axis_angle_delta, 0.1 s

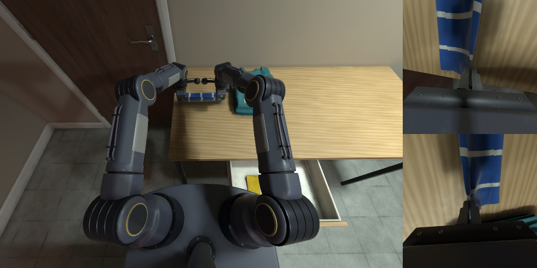R 698 -101 864, 17 1 -98, 98 2 17, 3. L 693 104 864, 16 0 -99, -99 -2 -16, 3. Base. Head 0 60. Camera 42 0 1592, 49 0 -87, 0 -100 0

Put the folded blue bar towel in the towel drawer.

right position: 0.0 0.0 0.8; rotation: -0.74 0.67 -0.06 0.1; gripper: 0.0
left position: 0.0 0.0 0.8; rotation: 0.80 0.58 0.18 0.1; gripper: 0.0
base: 0.0 0.0 0.0
head: 0.1 0.0
